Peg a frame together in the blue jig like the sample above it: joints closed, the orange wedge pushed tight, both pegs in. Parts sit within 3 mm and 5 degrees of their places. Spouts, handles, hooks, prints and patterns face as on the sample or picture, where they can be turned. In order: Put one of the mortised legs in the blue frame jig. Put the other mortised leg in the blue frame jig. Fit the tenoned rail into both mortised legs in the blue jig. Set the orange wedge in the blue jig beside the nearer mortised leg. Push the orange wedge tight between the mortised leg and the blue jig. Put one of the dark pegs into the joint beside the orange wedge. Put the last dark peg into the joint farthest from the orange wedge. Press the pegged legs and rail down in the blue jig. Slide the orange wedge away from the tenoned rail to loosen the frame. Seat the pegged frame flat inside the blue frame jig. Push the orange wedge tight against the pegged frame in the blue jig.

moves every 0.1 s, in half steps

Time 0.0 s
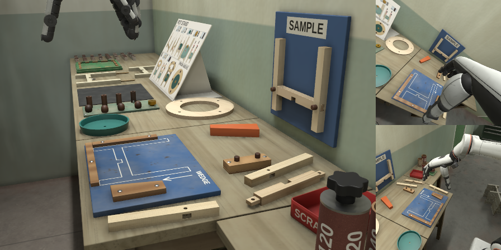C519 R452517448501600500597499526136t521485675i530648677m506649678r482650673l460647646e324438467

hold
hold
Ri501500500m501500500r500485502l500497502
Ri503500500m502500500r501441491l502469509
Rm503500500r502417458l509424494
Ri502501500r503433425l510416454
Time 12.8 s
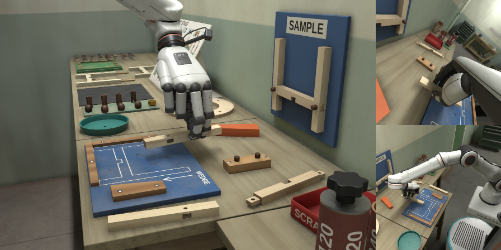C519 R504576464502600500534499406017t522548676i534585678m509586677r485560580l469559572e430477413

R395504542500514502500
R419510532500512502500
R447516521
R476514508502504502500
hold
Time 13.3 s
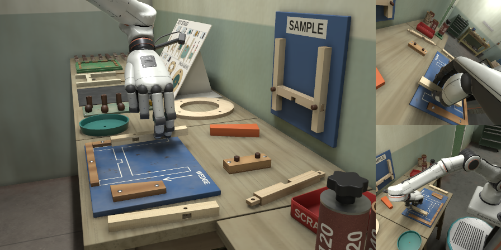C519 R483579473501600500525499403017t522548676i534585677m509586677r485561580l469559572e424479418

R499498496
hold
hold
hold
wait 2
R496520499
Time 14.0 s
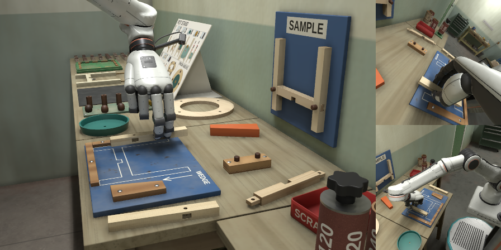C519 R483579473501600500524500403017t522548676i534585677m509586677r485561580l469559572e424478418

R496538501
R496530501
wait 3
Rt501509498i499496499m500496499
R498498498t499500500i500499500m500499500
Rt500499500i500501500m500501500
Rt500499500i500502500m500502500
Rt500499500i500502500m500502500
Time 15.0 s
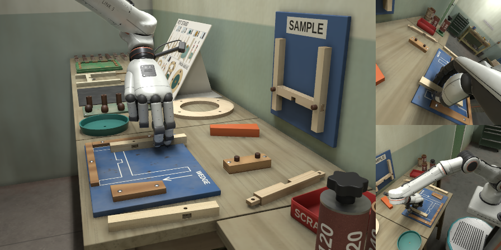C519 R482584473500600500524500403020t521546676i534587678m509588678r485561580l469559572e424481419

R496498497502500500500t500498500i500503500m500503500
R489494492511498504500t500494500i500505500m500504500r500500504l501498504
R482492487521496506500t500492500m500504500r500498505l500498504
R477490483525496507500t500495500i500503500r500497510l501497508
R474490485525496509500t500499500i500502500l500499505
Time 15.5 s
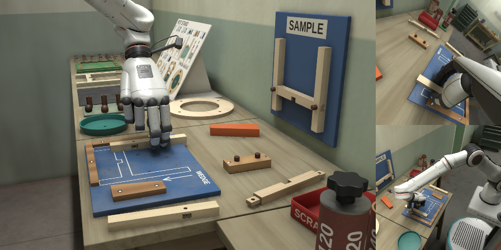C519 R479583472497599513526513404033t521539676i534593678m509593678r486558586l469557578e422471412

R477492494521496508500r500501505l501500504
R481492505517498505500r500500503l501500502
R484494519r500500503l501500502
R487496526l500500502
R489498524500498500500r500499502l500500502
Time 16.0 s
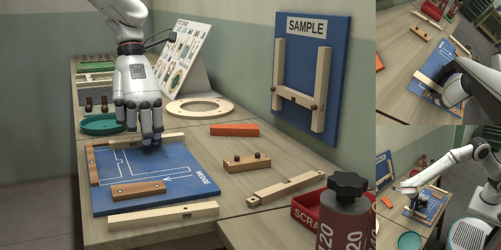C519 R474582476493597525527526407033t521539676i534594678m509594678r486558593l469556583e420465408

R492498519
R496498509l501499501
hold
hold
R497498506i499498500
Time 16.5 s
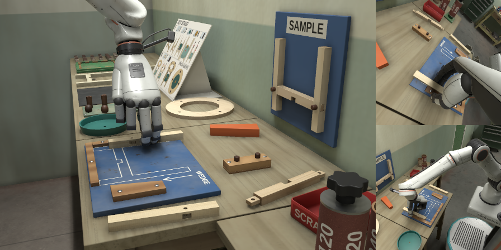C519 R473582478493597525528526407034t521539676i534595678m509595678r486557594l470555584e420467410

R496498509
Rm500497499
Ri500495499
Rm500494499
Ri500494499
R497498504t500496500i499498499m500498498
R498490498t500495500
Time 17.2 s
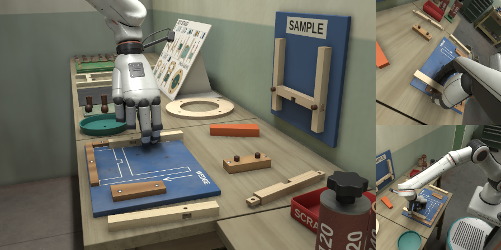C519 R473582479493597524528525407037t521539676i534597679m509597678r486557594l470555584e420467410

R503480486i499499499m500499498
R508474459498502500500
R513474429496502499500i500501500m500501501
R515482407492502499500i501502500m500502501
R518490393490502498500m500502501
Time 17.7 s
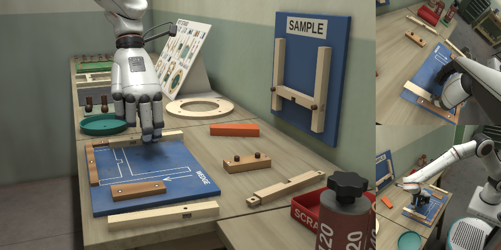C519 R475577466494597522527523407041t521534676i533597678m509597677r486557594l470555584e419460402

R518496390490504498500
R519498388488504498500
R518498390489502496500
R519498388487502495500
R519498388486504497500
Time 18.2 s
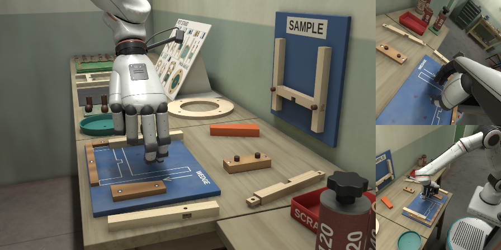C519 R481577436496599514526514404042t521534676i534598678m509598678r486557594l470555584e417451389

R521498388488504498500
R521498388489504496500
R519498388487504495500
R520498392486502497500
R519500398488502498500
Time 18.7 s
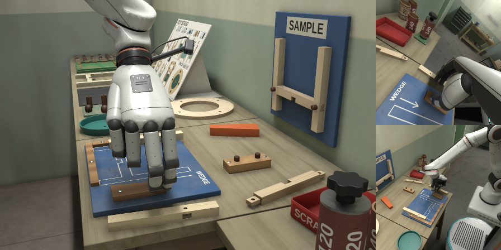C519 R486577408499600506523506403042t521534676i534598678m509598678r486557594l470555584e416446378

R514508423490502498500
R507516450
R504512476496502497500
hold
hold
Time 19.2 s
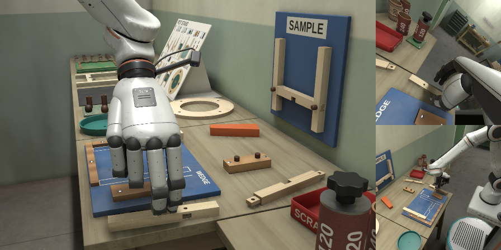C519 R489579394500600501522501402042t521534676i534598678m509598678r486557594l470555584e417446375

R498498500498500500500
hold
hold
hold
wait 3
R502516498
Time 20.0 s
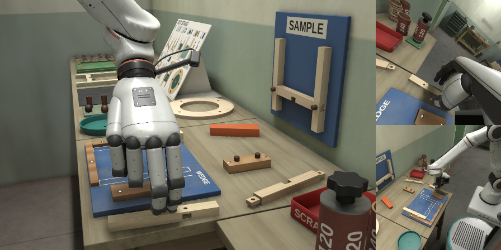C519 R489579394500600500522500402042t521534676i534598678m509598678r486557594l470555584e417446376

R506530499
R504534499
R500528498
R498514498
hold
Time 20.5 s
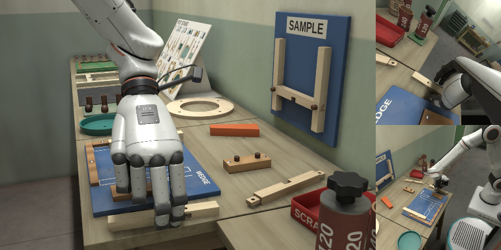C519 R490587394500600500522500402042t521534676i534598678m509598678r486557594l470555584e422449379

hold
hold
R498502498t500502500i500499500m500497500
Rt500508500i500493500m500492500
Rt500511500i500490500m500488500
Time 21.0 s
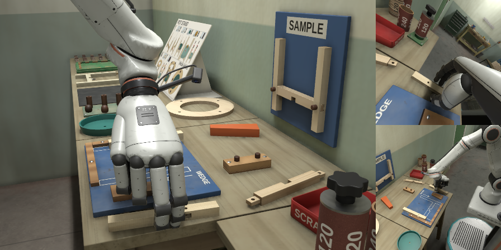C519 R490587394500600500522500402036t521537676i534595678m509594678r486557594l470555584e422449379

Rt500510500i500489500m500488500
Rt500510500i500490500m500495500
Rt500498500i500496500m500501499
Rt501502499i499500500m500497499r500500499
Rt501510497i498496498m500493498r500501496l500501497
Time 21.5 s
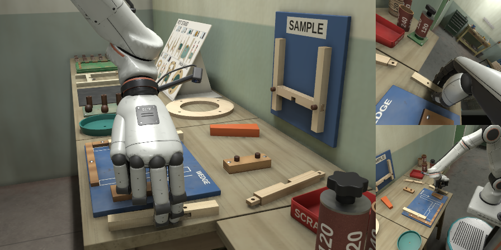C519 R490587394500600500522500402020t521544677i534585678m509586678r486557594l470555584e422449379

Rt502519495i498493498m499490497r500500496l501501496
Rt502519494i499492497m499491496r500500496l501501496
R500482500t502520494i499491497m499490496r500500496l501501496
R498454500m500489496r500500496
R492440513500488500500r500501496l501501497
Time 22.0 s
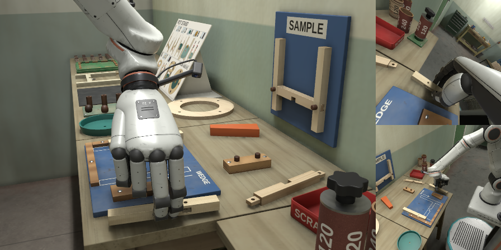C519 R490583394500600500522500402017t522546676i534585678m509584678r486557587l470557578e419447377

R477450536500464500500t501519494r500501496l500501497
R463470556500446500500
R455488567500436500500r500501496l500501497
R455500569500432500500
R454502571502430500500
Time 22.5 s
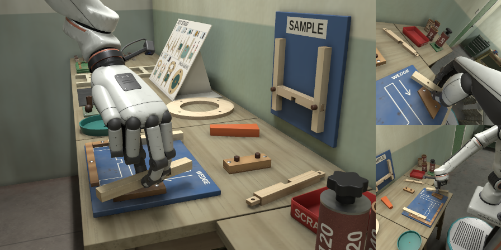C519 R480576409500600499566499425017t522546676i534584678m510584678r486558582l469559574e406442373

R455502569502430500500r499502498l500501499
R454500571502430500500
R454502571502430502500
R454502573504428503500
R456502571504430503500
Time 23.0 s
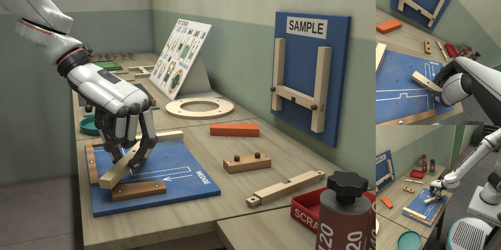C519 R468577429500600498598499481017t522546676i534584678m510584678r486560580l469560573e398439368

R454500571504430503500
R460504560504440503500
R472514542504458501500
R485516524504476501500
R494508509504490503500
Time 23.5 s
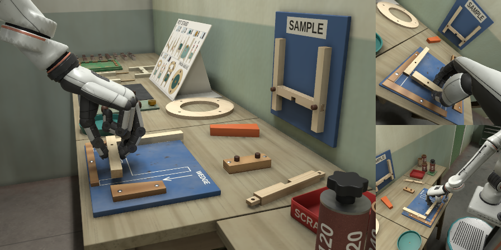C519 R459579443501600499596500528016t522546676i534584678m510584678r486560580l469560573e397439367

hold
R503498496
hold
hold
hold
hold
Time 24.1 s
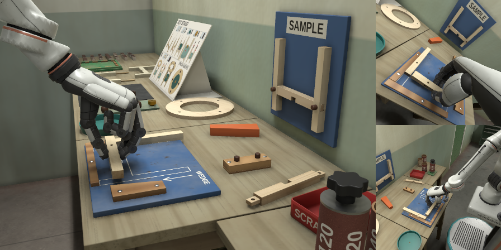C519 R459580443500600500596500529016t522546676i534584678m510584678r486560580l469560573e397439367

Ri499492498m498488495r500502499
hold
hold
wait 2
Rt500519494m500489495
hold
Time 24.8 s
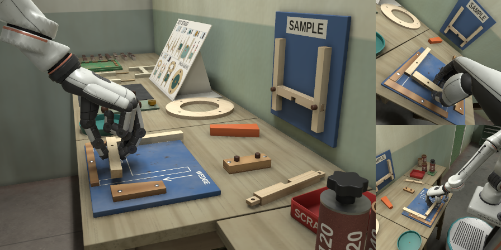C519 R459580443500600500596500528016t521546676i534585678m508583678r486561579l469560573e397439367

hold
R500516498500496498500
R499532496500492500500
R499526496500494500500
hold
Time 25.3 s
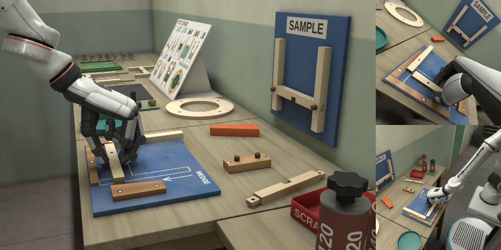C519 R459584443500600500595500532016t521546676i534584678m509583678r486561579l469560573e399440370

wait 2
Rt500510498i499496499m500495498
Rt501500500i500500501m500499500
Rt500499500i500501500m500501500
R498500498t500499500i500502500m500502500
Rt500499500m500502500
R500498498500500502500t500498500i500503500m500503500
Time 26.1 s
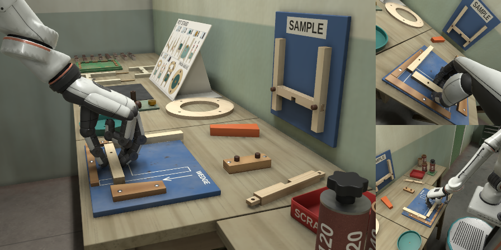C519 R459584443500600500595500532021t521543677i534586678m509586678r486561579l469560573e398440370

R503496496496502509500t500493500i500509500m500508500r500497504l501497503
R504494499492504519500t500495500i500509500r500498504l500498504
R504492501492504523500t500498500i500505500r500497509l501497508
R502492500493504525500t500501500r500499506l500499505
R496492497494502523500
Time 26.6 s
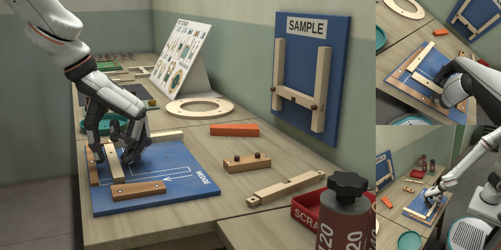C519 R459583443482598494594519528034t521539677i534594678m509593678r486558588l469556580e401440371

R487494495495502517500t500501500i500499500r500500503l501500502
R477496492498502510500l501500502
R470496488499500504500r500500503l501500502
R472498489r500500503l500500502
R477500492
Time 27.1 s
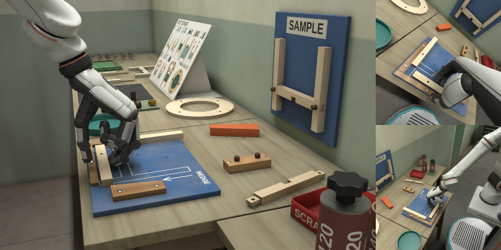C519 R452582441476597492593526528033t521539677i534594678m509594678r486558593l469556583e399440369

R487498495r500499502l501499502
hold
R499500496
hold
hold
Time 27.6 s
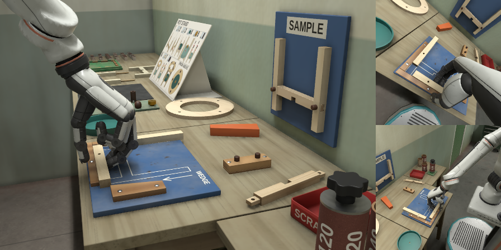C519 R451582441475597493593526528034t521539677i534594678m509594678r486557594l470555585e399440368

R506488499t500497500i499502500m500502500
R518478499500502500500t500492500i499509499m500509499
R550474493501516496500t500487500i500514499m500514499
R581476482501532494500t500484500i500516500m500516500
R602486474501542492500t500483500i500516501m500516501
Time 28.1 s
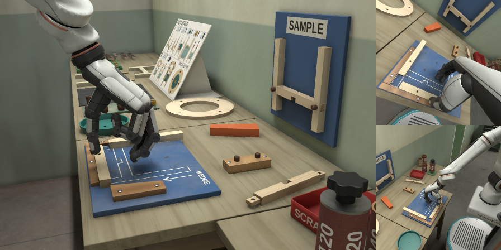C519 R464577439477597497596523513067t521523677i533611678m509611678r486557594l470555585e400440368

R613494472500546490500i500511500
R617498473500548488500m500505500
R617498473498548487500
R617498471496548487500
R619498473496548487500
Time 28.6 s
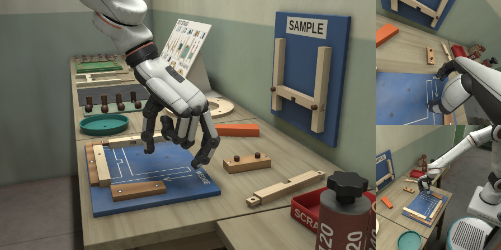C519 R496577432485599505594516469083t521514677i533619678m509619678r486557594l470555585e413444376

R617498473494548487500
R617498473494548487500
R617500475492550486500
R617500475492548488500
R617498475492548490500
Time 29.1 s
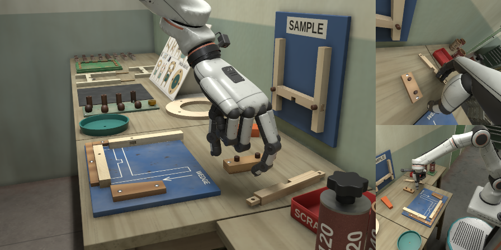C519 R528577425495600503572506430084t521514677i533619678m509619678r486557594l470555585e431456386

R610500476492544490500
R583510483493534493500
R553516487495522493500
R526510493499510496500
hold
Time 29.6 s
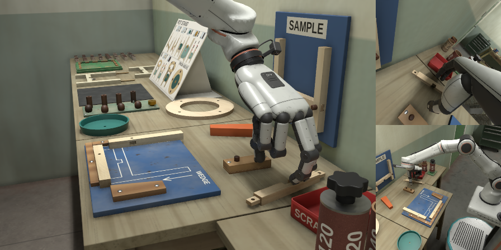C519 R544579421499600500554501416084t521514677i533619678m509619678r486557594l470555585e446472392

R498498498500500498500
hold
hold
hold
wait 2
R502512502
